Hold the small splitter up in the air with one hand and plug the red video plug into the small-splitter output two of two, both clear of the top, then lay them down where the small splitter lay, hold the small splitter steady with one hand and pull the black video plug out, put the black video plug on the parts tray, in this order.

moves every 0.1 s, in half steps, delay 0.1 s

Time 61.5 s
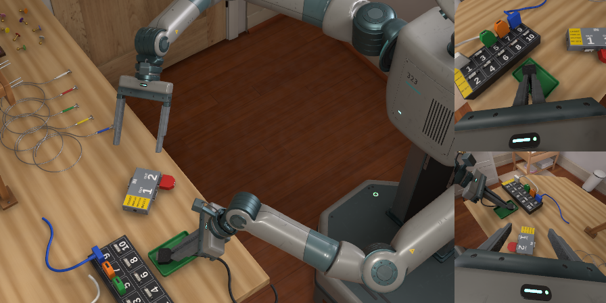C552 R437859528484570431402499522100e497817645 L461898474437578502503500600009e583863446

hold
hold
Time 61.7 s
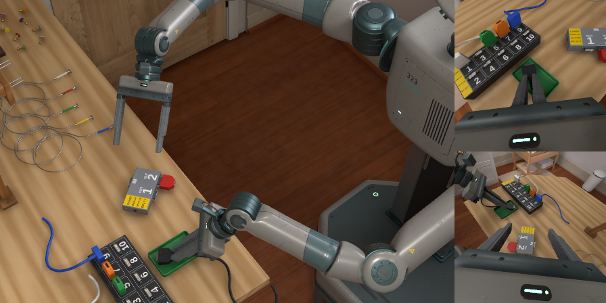C552 R437859528484570431402499522100e497817645 L461898474437578502503500600021e583863446

L502496501
hold
L504488501
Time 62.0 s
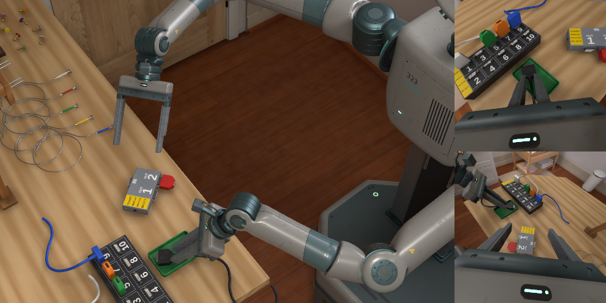C552 R437859528484570431402499522100e497817645 L461898474437578502503500600021e583863446

L506478500
L511460500
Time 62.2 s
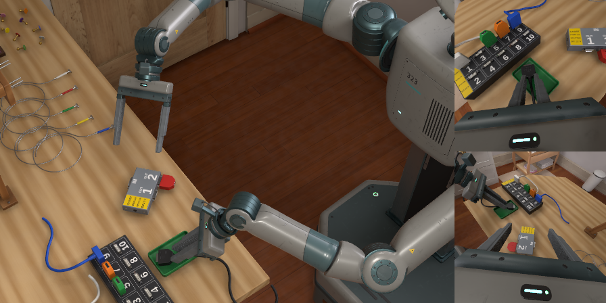C552 R437859528484570431402499522100e497817645 L461898474437578502503500600021e583863446

L515444499500500500508
L523424500
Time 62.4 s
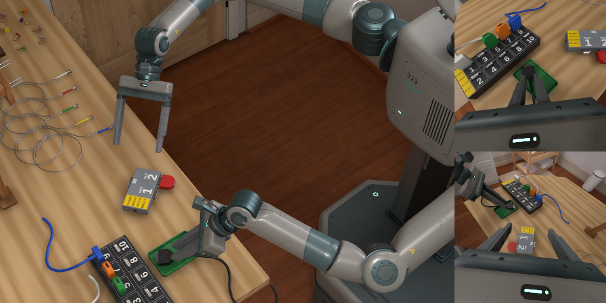C552 R437859528484570431402499522100e497817645 L462895474437578502503500600021e583862445

L532410501500500500516
L544394501
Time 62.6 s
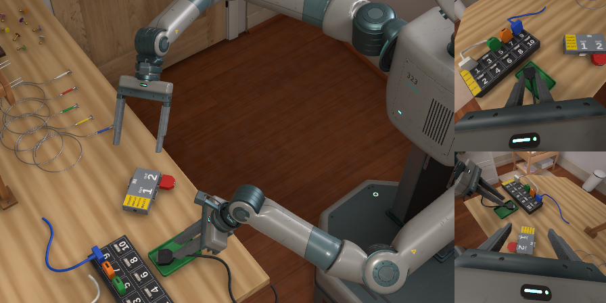C552 R437859528484570431402499522100e497817645 L463889474437578502503500600041e583860443

L551384499500500500513
L558380499
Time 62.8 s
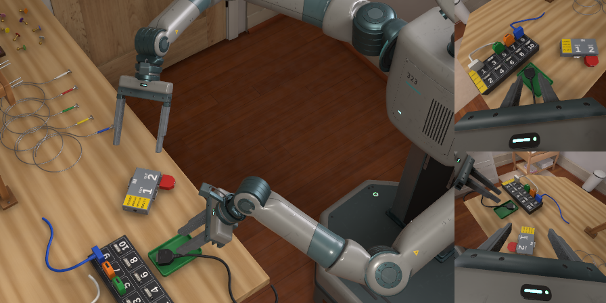C552 R437859528484570431402499522100e497817645 L467881474437577501502500600054e583857441

L556382499500500500506
L549400499
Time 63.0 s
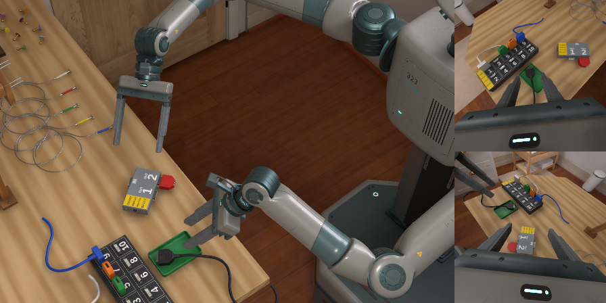C552 R437859528484570431402499522100e497817645 L471871474437577501503500600061e583854438

L539422499
L525452501
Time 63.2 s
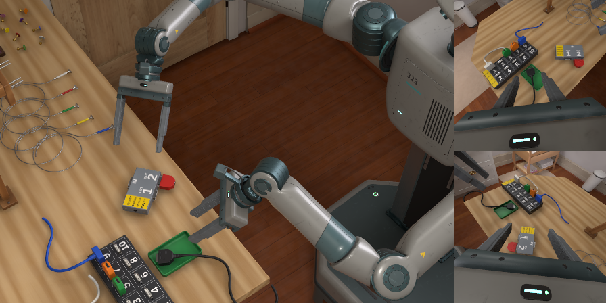C552 R437859528484570431402499522100e497817645 L475863473436577501502500600061e583850435

hold
L506490500
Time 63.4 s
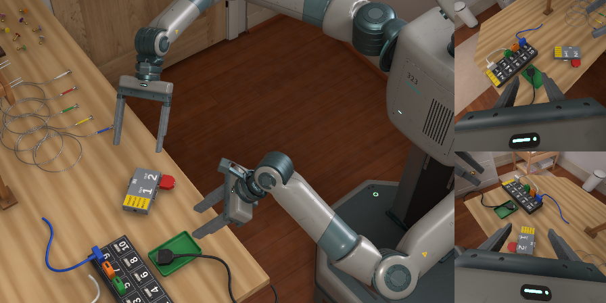C552 R437859528484570431402499522100e497817645 L477859473437577501502500600061e583848434

hold
hold
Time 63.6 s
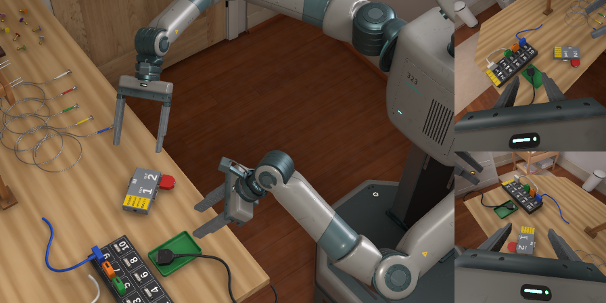C552 R437859528484570431402499522100e497817645 L477859473437577501502500600061e583847433

hold
hold
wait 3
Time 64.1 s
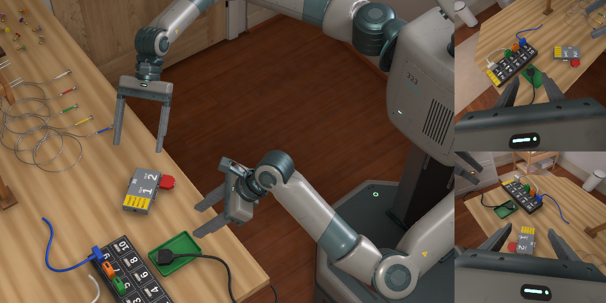C552 R437859528484570431402499522100e497817645 L477859473437577501502500600061e583847433

hold
hold
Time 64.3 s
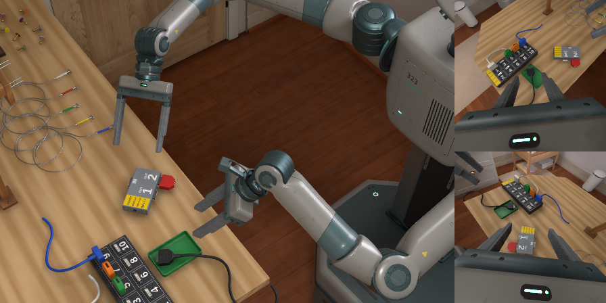C552 R437859528484570431402499522100e497817645 L477859473437577501502500600061e583847433

hold
hold
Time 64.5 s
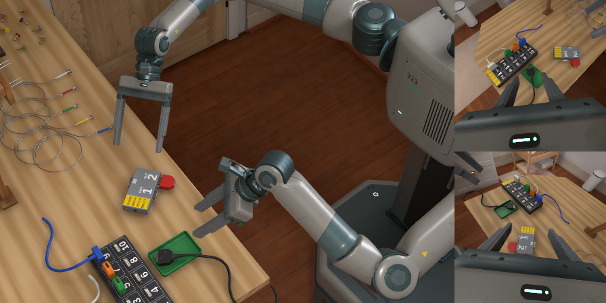C552 R437859528484570431402499522100e497817645 L477859473437577501502500600061e583847433

hold
hold
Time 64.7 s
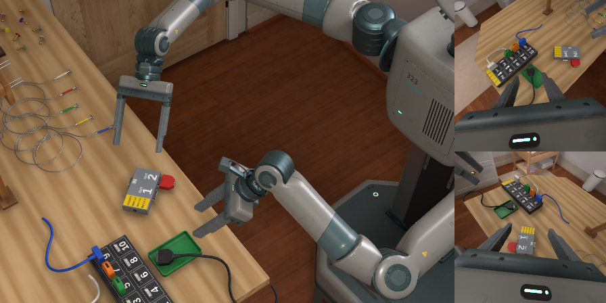C552 R437859528484570431402499522100e497817645 L477859473437577501502500600061e583847433

hold
hold
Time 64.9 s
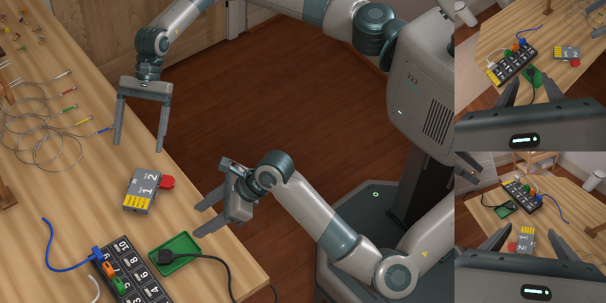C552 R437859528484570431402499522100e497817645 L477859473437577501502500600061e583847433

done
